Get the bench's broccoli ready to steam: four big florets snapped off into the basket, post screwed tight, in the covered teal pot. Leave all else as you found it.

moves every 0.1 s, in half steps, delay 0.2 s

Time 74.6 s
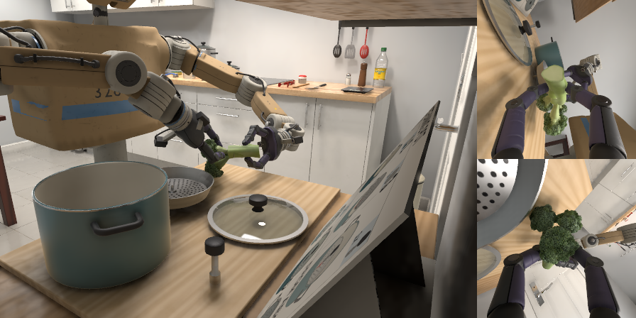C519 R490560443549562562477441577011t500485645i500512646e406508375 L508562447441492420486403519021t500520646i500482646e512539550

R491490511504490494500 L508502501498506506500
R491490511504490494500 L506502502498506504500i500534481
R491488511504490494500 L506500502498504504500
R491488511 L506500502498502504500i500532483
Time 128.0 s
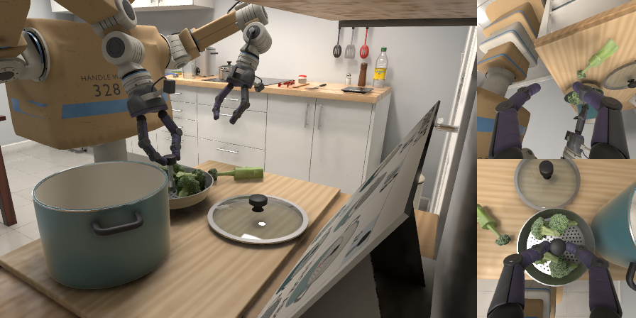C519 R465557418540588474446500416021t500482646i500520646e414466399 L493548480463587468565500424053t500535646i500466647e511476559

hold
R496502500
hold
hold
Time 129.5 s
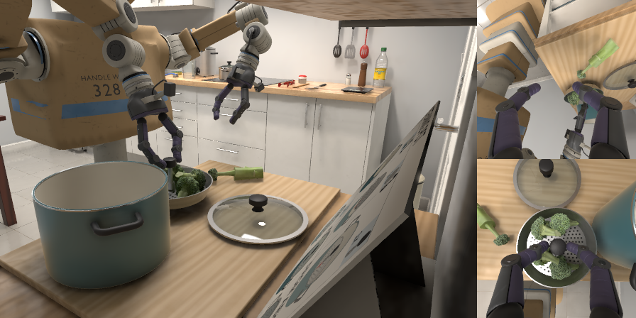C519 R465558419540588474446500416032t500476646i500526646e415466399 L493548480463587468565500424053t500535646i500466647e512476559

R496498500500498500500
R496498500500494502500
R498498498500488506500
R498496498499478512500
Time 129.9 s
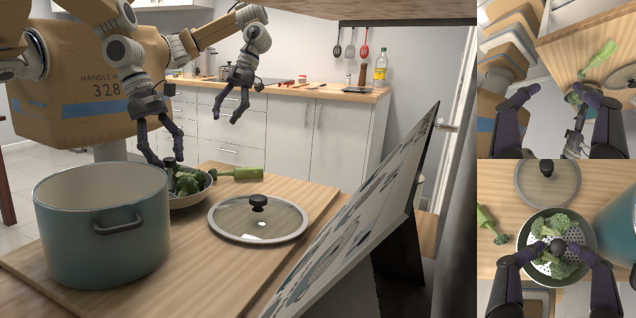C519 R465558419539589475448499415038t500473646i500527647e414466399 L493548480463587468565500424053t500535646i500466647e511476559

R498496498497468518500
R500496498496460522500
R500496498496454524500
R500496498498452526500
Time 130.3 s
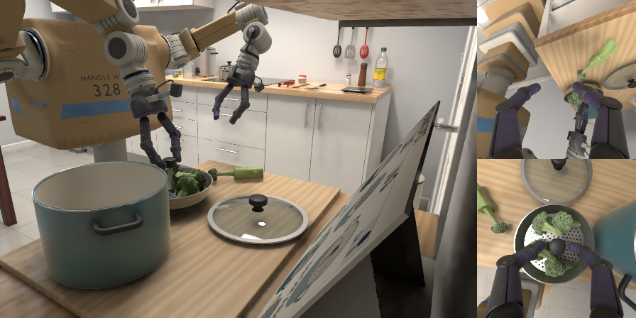C519 R465558418532593482469492405038t500473646i500527647e412468395 L493548480463587468565500424053t500535646i500466647e512476559

R500496498498450524500
R500496498500450522500
R500496498502450522500
R498498498504450522500e509498509
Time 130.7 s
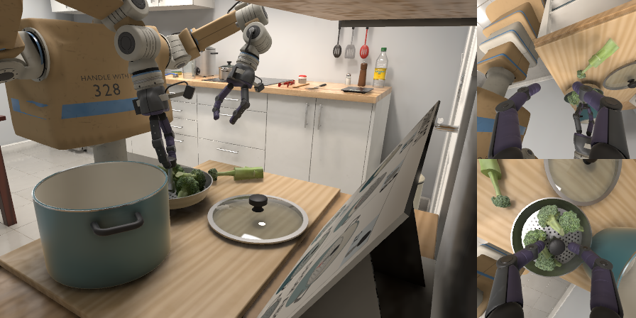C519 R465558418520598490508488401037t500473646i500527647e412468394 L493548480463587468565500424053t500535646i500466647e512476559

R500498500505450520500
R500496500505454518500
R500498500503458516500
R500498498503468512500
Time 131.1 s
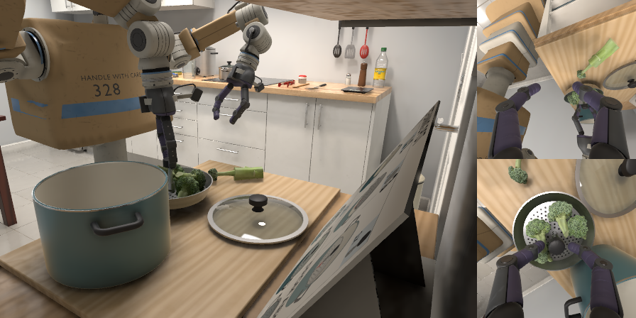C519 R465558418507600499544496410037t500473646i500527647e414468397 L493548480463587468565500424053t500535646i500466647e512476559

R498498500503480508500
hold
R498498500500498500500
hold
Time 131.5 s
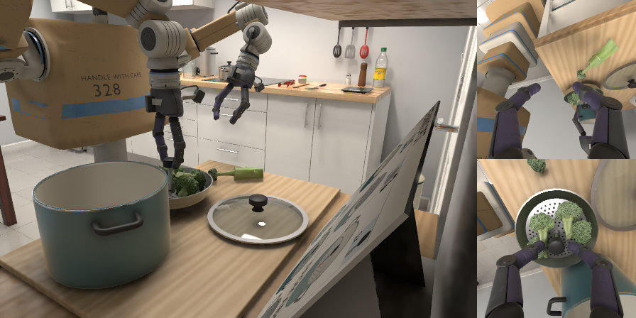C519 R466558418500600501559501419037t500473646i500527647e416468399 L493548480463587468565500424053t500535646i500466647e512476559

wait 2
Rt500506500i500490500
hold
Rt500506500i500495500
Rt500506500
Rt500506498i500491497
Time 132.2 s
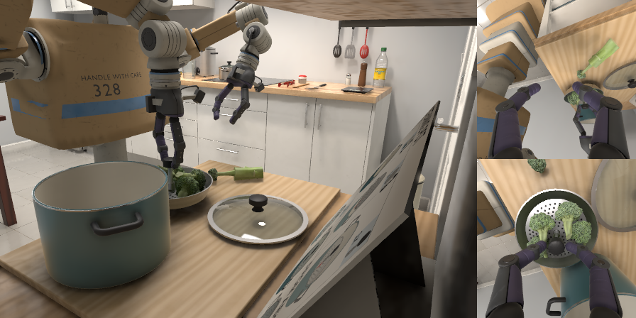C519 R466558418500600501559501419026t500478646i500520647e416468399 L493548480463587468565500424053t500535646i500466647e512476559

Rt500510496i500482494
Rt500512495i500479492
R496502500t500513495i500479492
R496502500500520500500
R496502500500564502500t500514494i500478491
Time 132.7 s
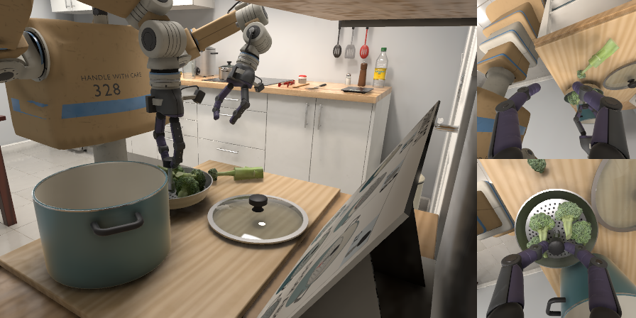C519 R466558418500600501559500419022t500480646i500518646e416468399 L493548480463587468565500424053t500535646i500466647e512476559

R496502500500598502500t500516494i500476490
R496502500500610500500t500517493i500474488
R496502500500612500500
R496500500500612502500i500474489e506514496
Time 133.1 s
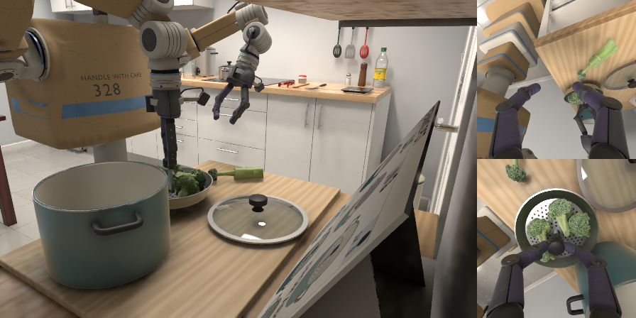C519 R466558418500600501511501401021t500481646i500518646e417471397 L493548480463587468565500424053t500535646i500466647e512476559

R496500502500614502500e504504502
R496500502500612500500
R496500502500612500500e502500502
R496500500500610500500
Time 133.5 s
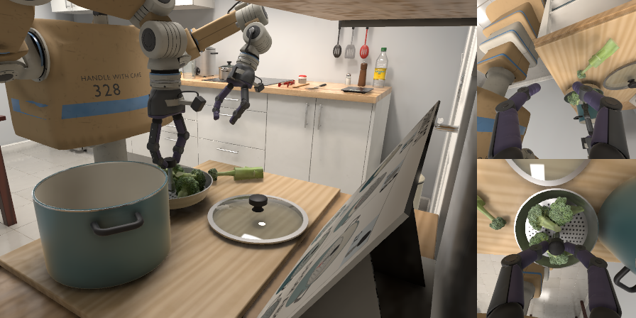C519 R466558418500600500426500433021t500481646i500518646e417473396 L493548480463587468565500424053t500535646i500466647e512476559

R498500502500610500500e504500504
R498500502502610502500
R498500502500612500500e504502504
R498500500500612500500e502500504
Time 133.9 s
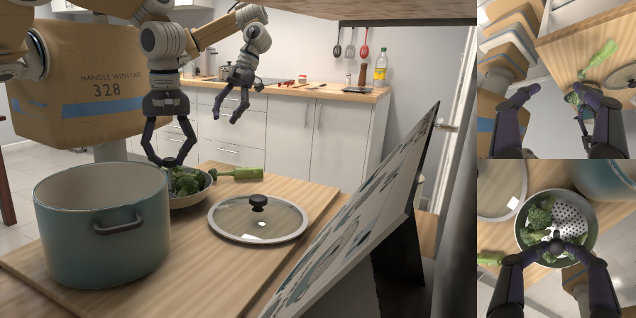C519 R466558418500600501400500510021t500481646i500518646e417473396 L493548480463587468565500424053t500535646i500466647e512475559

R498500500500610500500e504504502
R498500500500610500500e504502502
R498500500500610500500e504502502
R498500500500610500500e502500502
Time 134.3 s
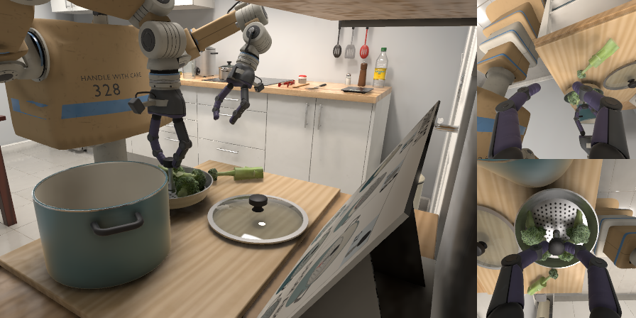C519 R465558418500600500433500574021t500481646i500518646e417472396 L493548480463587468565500424053t500535646i500466647e512476559

R498500500502610500500
R498500498502608500500e502502502
R498500498500610502500
R498500500500610502500e504500506
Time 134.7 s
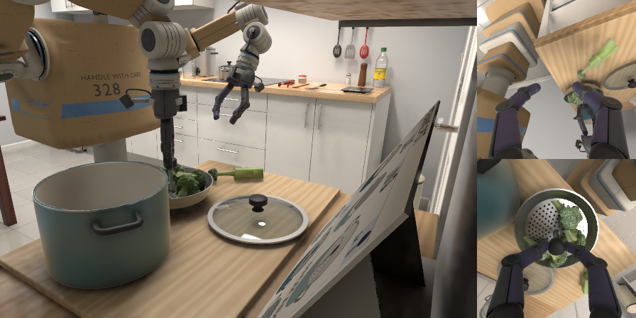C519 R466558418500600501510499600021t500481646i500518646e417472396 L493548480463587468565500424053t500535646i500466647e512476559

R496500500500612500500
R496500500500610500500e502500502
R496500500500610500500
R496500500500612500500e504508498
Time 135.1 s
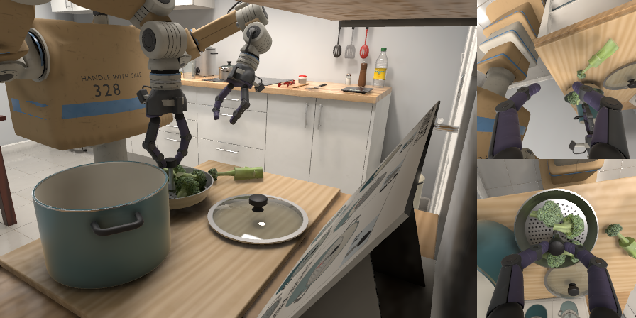C519 R466558418500600501586500551021t500481645i500519646e417472396 L493548480463587468565500424053t500535646i500466647e511476559

R496500498500614500500e502502502
R496500498500610502500
R496500500500588502500t500509497i500485495e506508498
R496500500500544500500t500501500i500498500
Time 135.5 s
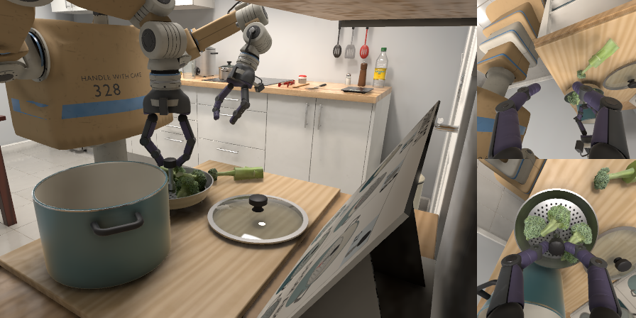C519 R466559418500600500598500480021t500481645i500518646e418473396 L493548480463587468565500424053t500535646i500466647e511476559

Rt500498500i500502500
Rt500496500i500504500
Rt500496500i500503500
Ri500502500
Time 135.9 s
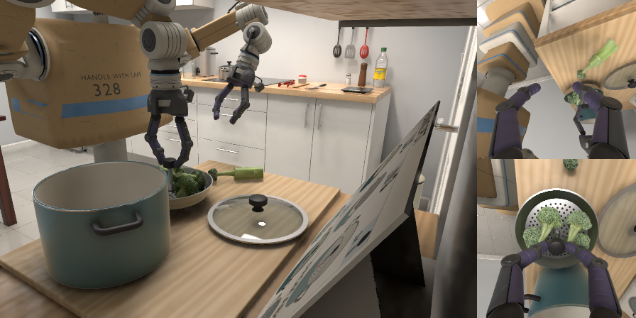C519 R466559418500600500587500452025t500479646i500521647e418473396 L493548480463587468565500424053t500535646i500466647e512475559

Ri500502500
hold
R498496500500480500500t500499500
R498496500500436500500i500501500
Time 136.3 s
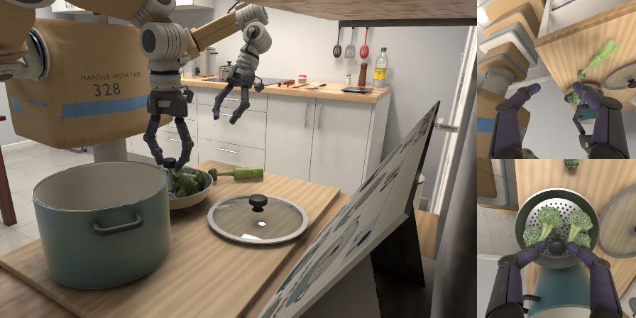C519 R466559418500600500588500452032t500476646i500524647e418474396 L493548480463587468565500424053t500535646i500466647e512475559

R498498500500402498500
R496498500502394498500e497484510
R496498500500390500500
R496496500500388500500
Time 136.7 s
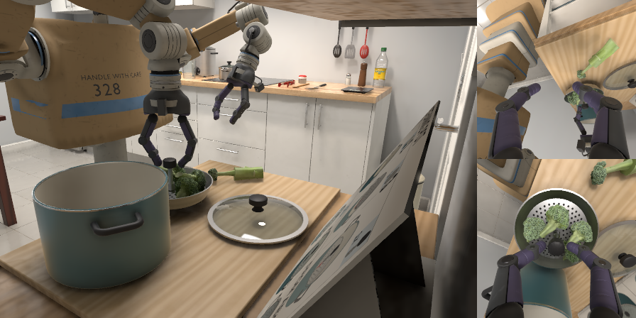C519 R466559418500600501599500512033t500475646i500525647e417471397 L493548480463587468565500424053t500535646i500466647e512475559

R498498500500392500500
R498498500500390498500e499484516
R498498502500390498500
R496496502500388500500
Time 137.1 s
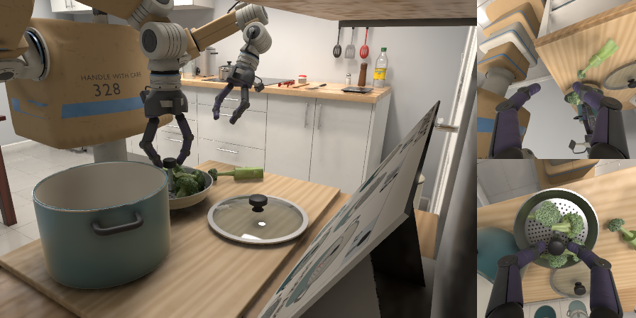C519 R466559418500600500558500582033t500475646i500525647e416467400 L493548480463587468565500424053t500535646i500466647e512476559

R496496500500390500500
R498498498500390498500
R498498500500390498500
R498498500500388500500e504504500
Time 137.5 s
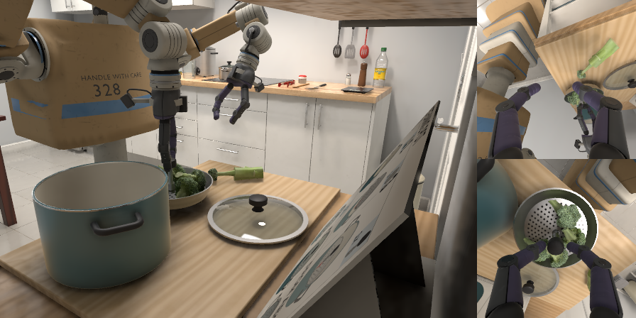C519 R466559418500600500478500598033t500475646i500525647e416464402 L493548480463587468565500424053t500535646i500466647e512476559

R496498500500390500500
R496498500500390500500e502504500
R496496500500390498500
R498498500500392498500e504504498
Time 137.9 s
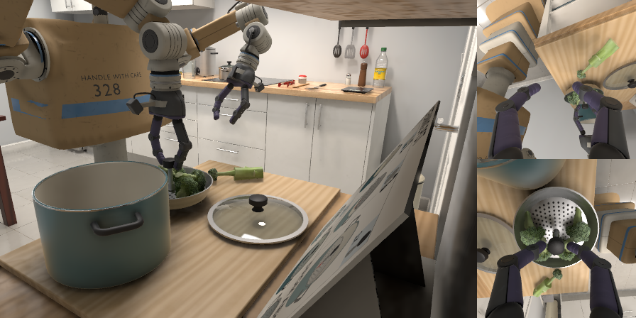C519 R466559418500600501412499548033t500475646i500525647e416464403 L493548480463587468565500424053t500535646i500466647e512476559

R498498500500390498500
R498498500500392500500e504504500
R496498500500390500500
R496498500500390498500e502504500
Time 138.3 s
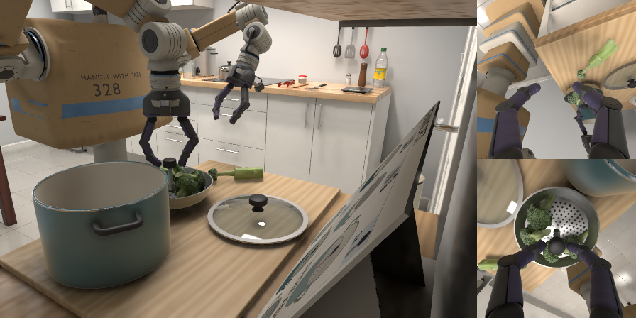C519 R466559418500600501405500468033t500475646i500525647e416464403 L493548480463587468565500424053t500535646i500466647e512476559

R498496500500390498500e504508496
R498498500500388500500
R498498500500390500500e504502502
R496498500500390498500
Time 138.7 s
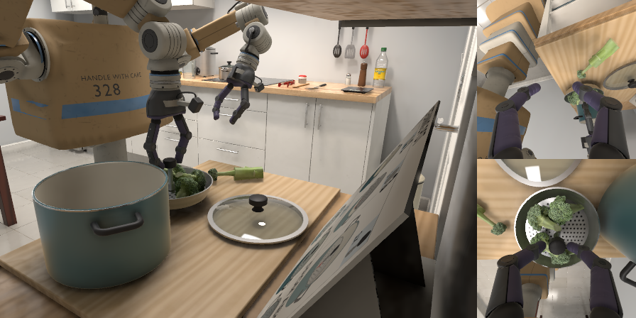C519 R466559418500600501460500408033t500475646i500525647e416464403 L493548480463587468565500424053t500535646i500466647e511476559

R496498500500392498500
R498498500500388498500
R498496500500410500500
R498492500500456500500
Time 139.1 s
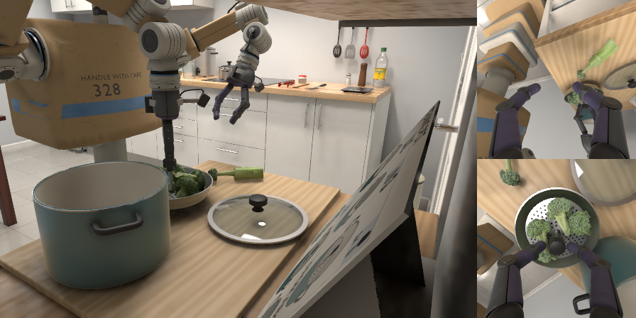C519 R466559418500600500549500413033t500475646i500525647e415462405 L493548480463587468565500424053t500535646i500466647e512476559

R498492502500488500500
hold
hold
Rt500504500i500495500
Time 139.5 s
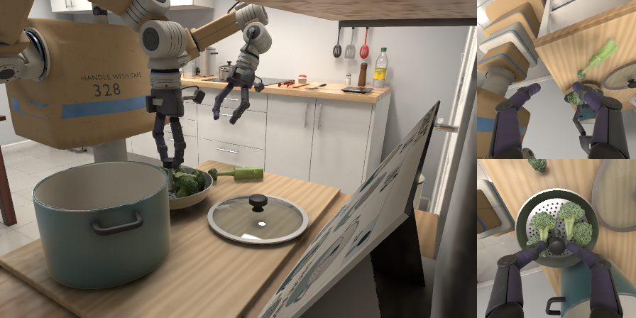C519 R466558418500600500559500419033t500475646i500525647e415461406 L493548480463587468565500424053t500535646i500466647e512476559

Rt500505500
Ri500495500
Rt500505500i500499500
Rt500502499i500494498
Rt500508497i500485495
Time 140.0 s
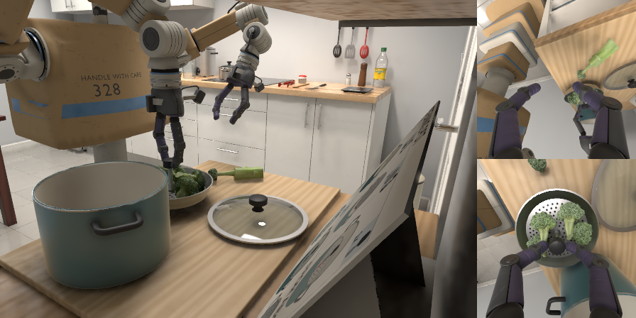C519 R466558418500600500559500419025t500480646i500521647e415461406 L493548480463587468565500424053t500535646i500466647e512476559

Rt500514494i500476490
Rt500516493i500475489
Rt500517493i500475489
R496498500
R496502500500506500500t500516494
R496502500500542500500
R498502500500584500500
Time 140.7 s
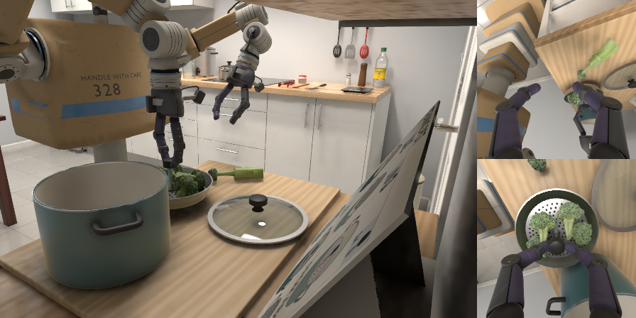C519 R466558418500600500558500419021t500481645i500519646e415461406 L493548480463587468565500424053t500535646i500466647e512476559

R496502500502606500500
R496502500500610500500
R496502500500612502500
R496500500500614502500
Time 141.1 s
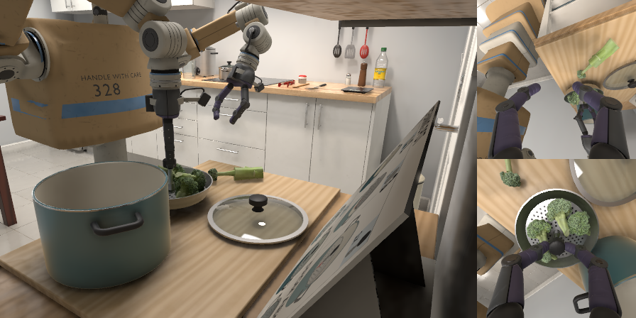C519 R466558418500600500491500400021t500481645i500519646e416464402 L493548480463587468565500424053t500535646i500466647e512476559

R496502500500612500500
R496502502500612500500
R496500502500612500500
R496502502500612502500
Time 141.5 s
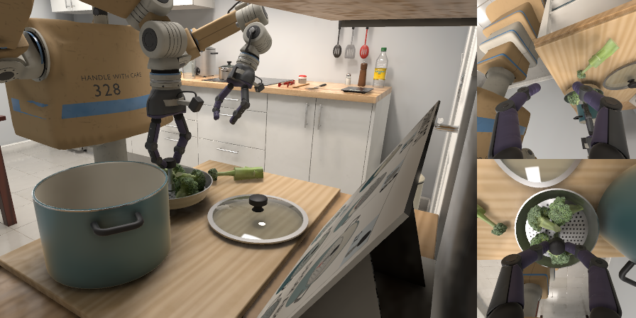C519 R466558418500600501419501441021t500481645i500519646e416469399 L493548480463587468565500424053t500535646i500466647e512476559

R496502500500612502500e508518493
R496500500500612500500
R498500502500610500500e504508498
R498502502500610502500
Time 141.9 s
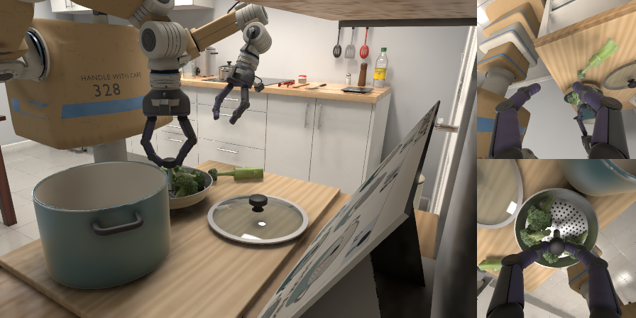C519 R466558418500600500401500510021t500481645i500519646e417472396 L493548480463587468565500424053t500535646i500466647e512476559

R498500502500612502500e506504502
R498500500500612500500e502500502
R498500500500610500500e502504500
R498500500500608500500e502502502
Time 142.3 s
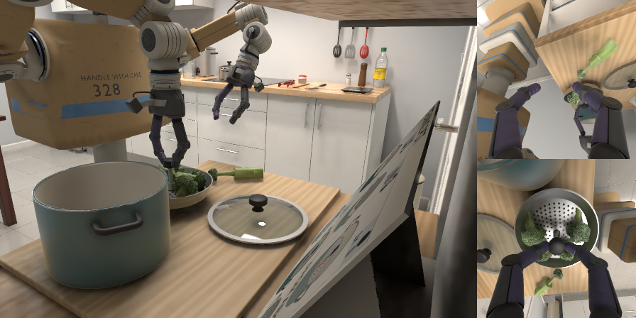C519 R466558418500600500441500581021t500481645i500519646e417472396 L493548480463587468565500424053t500535646i500466647e512476559

R498500500500612500500e504502502
R498500500500610500500e502500502
R498500500502612500500
R498500500502612500500e502502502
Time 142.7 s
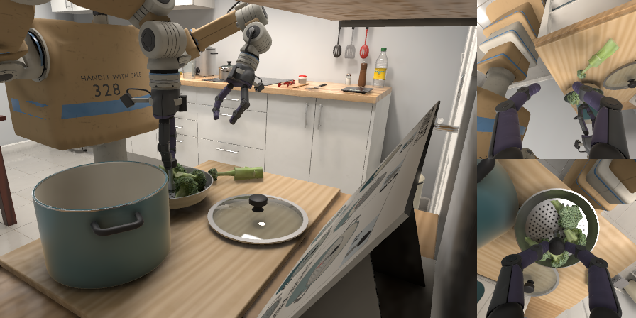C519 R466558418500600500520500598021t500481645i500519646e417472397 L493548480463587468565500424053t500535646i500466647e512476559

R498500498500612500500
R498500500500610502500e504504502
R496500500502610500500e502500502
R496500498500610500500
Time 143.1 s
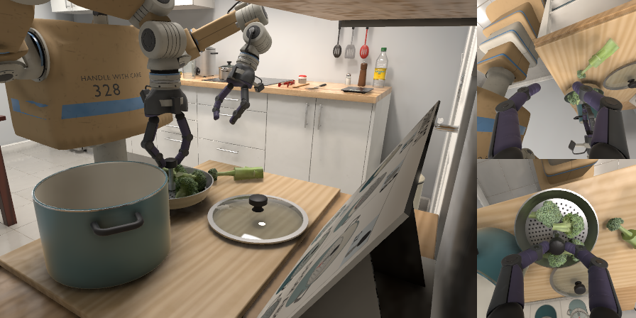C519 R466558418500600500586500551021t500481645i500519646e418473396 L493548480463587468565500424053t500535646i500466647e511476559

R496500498500612500500e504508498
R496500498500606500500t500513495i500480492e504502502
R496500498500570500500t500505499i500492498
R496500498500526500500t500499500i500501500
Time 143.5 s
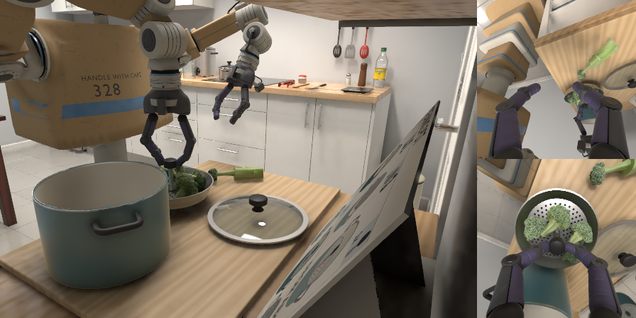C519 R466558418500600500596500471021t500481645i500519646e417473396 L493548480463587468565500424053t500535646i500466647e511476559

Rt500497500i500503500
Rt500496500i500504500
hold
hold
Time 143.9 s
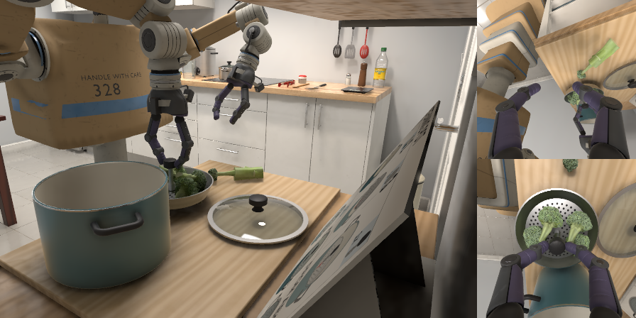C519 R466559418500600500587500451027t500478645i500522646e418473396 L493548480463587468565500424053t500535646i500466647e512476559

Rt500498500
R498498502500496500500i500501500
R498498502500458500500
R496498500500414500500
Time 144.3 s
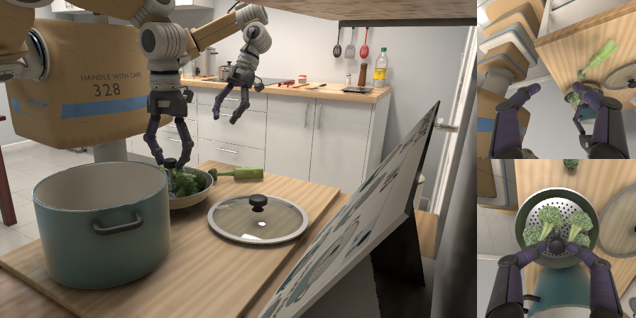C519 R466559418500600500588500453032t500476646i500524646e418473396 L493548480463587468565500424053t500535646i500466647e512476559

R496496500500394498500t500499500e497482512
R498496500500392498500
R498496500500390500500
R496498500500392500500
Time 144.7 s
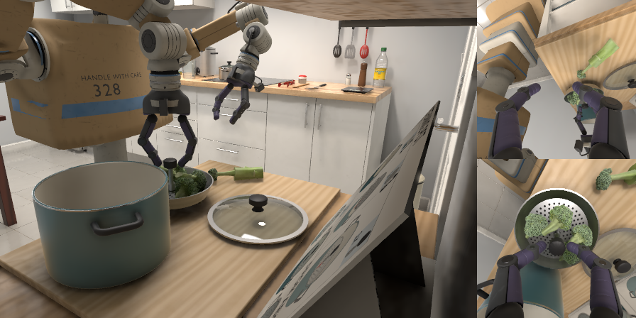C519 R466559418500600500597500524033t500475646i500525646e417470398 L493548480463587468565500424053t500535646i500466647e512476559

R496498500500390500500e499482516
R498498500500390500500
R498496500500390498500
R498498500500390498500
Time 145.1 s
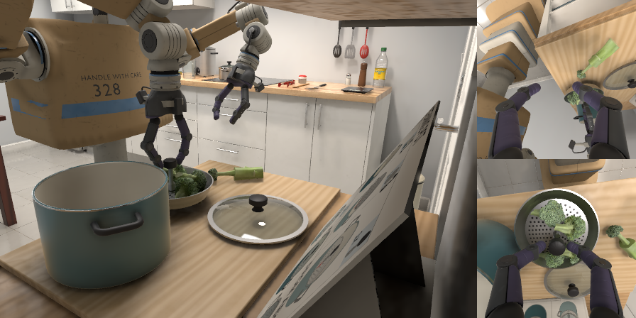C519 R466559418500600500538500592034t500474646i500525646e416466401 L493548480463587468565500424053t500535646i500466647e512475559

R496498500500392500500
R496498500500390500500
R498498502500388498500e502504500
R498498502500392498500
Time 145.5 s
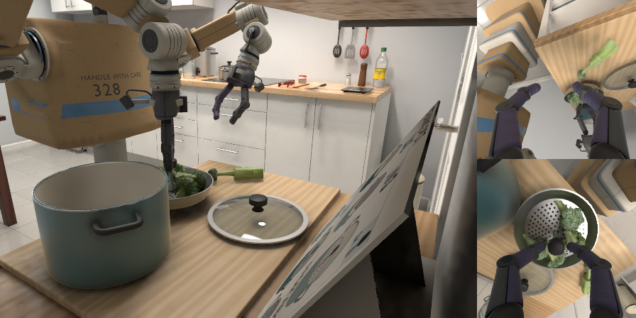C519 R466559418500600501467499594034t500474646i500525646e416464403 L493548480463587468565500424053t500535646i500466647e512476559

R496498500500388500500e504506498
R496496500500388500500
R498498500500390500500e504504500
R498498500500392498500
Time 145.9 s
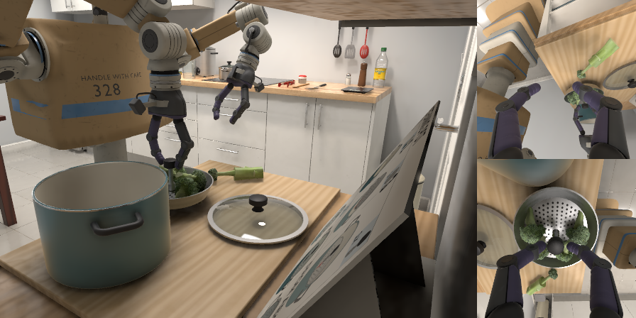C519 R466559418500600501408499538034t500474646i500525646e416464403 L493548480463587468565500424053t500535646i500466647e511476559

R498498498500392498500e502502500
R496496500500390498500e504504498
R496498500500390498500
R496498500500388500500e504504502
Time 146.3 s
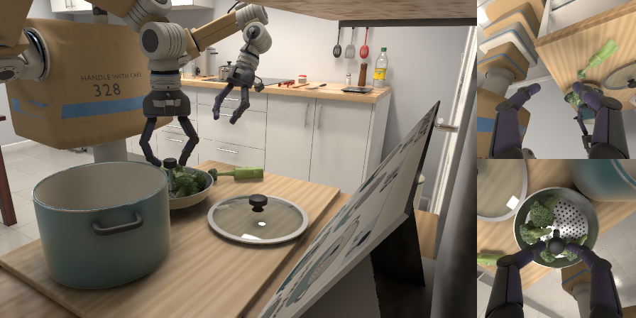C519 R466559418500600501409500459034t500474646i500525646e416464403 L493548480463587468565500424053t500535646i500466647e512475559

R498498500500390500500
R498498500500388498500e504504502
R498496500500388498500e504504500
R496498500500392500500e504506498
